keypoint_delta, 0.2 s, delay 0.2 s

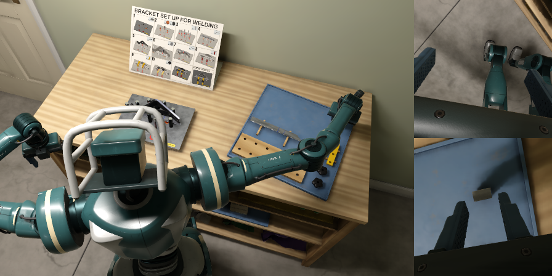R 561 1126 819, 18 93 33, 88 0 -48, 38. L -531 1044 581, 0 100 0, 96 0 29, 110. Base. Camera 1200, 1 84 54, 100 -1 0

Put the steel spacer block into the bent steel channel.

R502512504498499499498500500
